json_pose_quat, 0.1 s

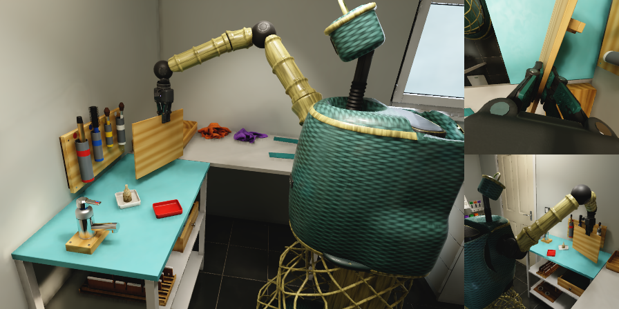R 773 -449 296, 0 1 -100, 91 -42 0, 8. Base. Camera 380 900 731, 3 -91 -40, -100 -7 7
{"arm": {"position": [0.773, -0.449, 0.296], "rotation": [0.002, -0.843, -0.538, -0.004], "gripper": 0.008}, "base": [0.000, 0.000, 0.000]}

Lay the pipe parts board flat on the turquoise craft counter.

{"arm": {"position": [0.786, -0.456, 0.289], "rotation": [-0.001, -0.768, -0.640, -0.006], "gripper": 0.000}}
